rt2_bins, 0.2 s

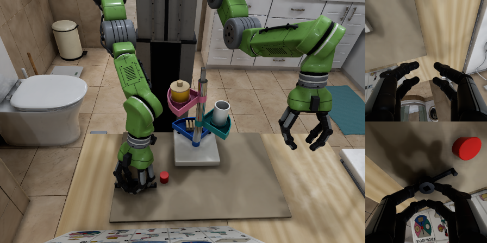R 590 -102 865, 26 -16 -95, 51 86 0, 25, tips 18 -19 147, 18 22 147, -18 6 141, -18 -5 142. L 582 340 1048, 33 9 -94, 21 96 17, 29, tips 18 23 147, 18 -22 146, -18 -22 147, -18 23 147. Base. Camera 985 -21 1497, -72 9 -68, 6 100 7

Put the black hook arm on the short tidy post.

0 128 128 149 129 130 141 235 128 128 128 128 128 128 128 128 128 128 128 128 128 128 128 128 128 128 196 128 128 128 128 128 128 128 128 128 128 128 128 128 128 128
